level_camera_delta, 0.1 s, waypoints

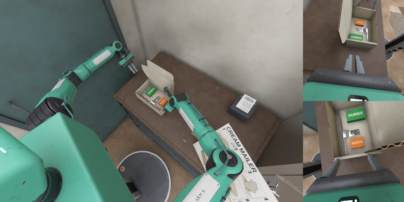R -14 898 417, -32 90 29, 67 0 74, 89. L -244 849 690, 47 76 -44, -69 0 -73, 10. Base. Camera 1004, -12 88 45, 99 14 0

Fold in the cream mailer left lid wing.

R500513499499500497501 L534502531500500500490 B500500500
